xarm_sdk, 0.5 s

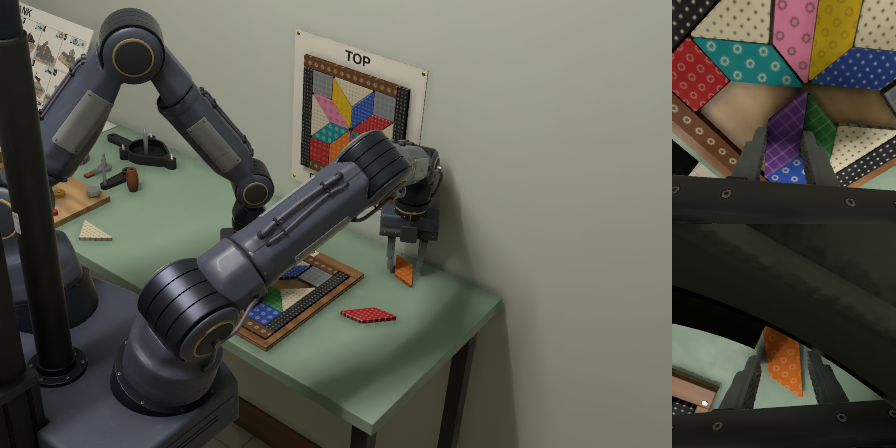R 631 -211 24, 0 0 -100, 52 -86 0, 46. L 364 -47 32, 0 0 -100, 71 -71 0, 34. Camera -583 -902 991, 69 49 -54, 61 -79 5
right.set_servo_cartesian([631.3, -211.1, 23.8, 180.0, 0.1, 31.1])
right.set_gripper_position(356)
left.set_servo_cartesian([364.2, -47.2, 32.3, 179.9, 0.2, 45.1])
left.set_gripper_position(260)

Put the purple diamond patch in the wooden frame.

right.set_servo_cartesian([631.2, -210.6, 18.5, 179.9, 0.0, 31.1])
right.set_gripper_position(233)
left.set_servo_cartesian([364.5, -48.7, 26.9, 179.8, 0.2, 45.1])
left.set_gripper_position(337)
